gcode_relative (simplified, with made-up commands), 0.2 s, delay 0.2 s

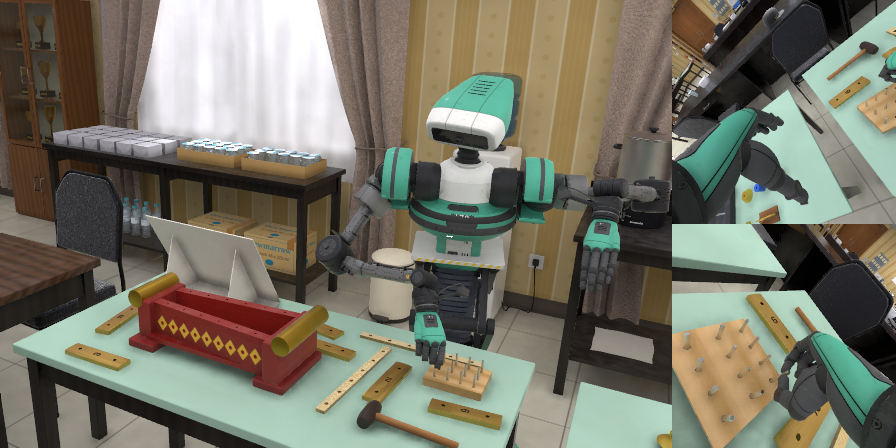R 486 -38 51, 5 3 -100, 97 25 5, 0, tips 18 36 106, 19 53 107, 6 43 66, -9 41 59, -21 41 53. L 437 301 320, 0 0 -100, -97 24 0, 96, tips 15 12 123, 21 -106 124, 4 -106 125, -13 -107 122, -28 -104 102. Base. Camera 1902 -36 867, -94 -18 -30, -20 98 4

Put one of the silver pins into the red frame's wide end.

T1 G91 G1 X5.2 Y-22.0 Z25.0
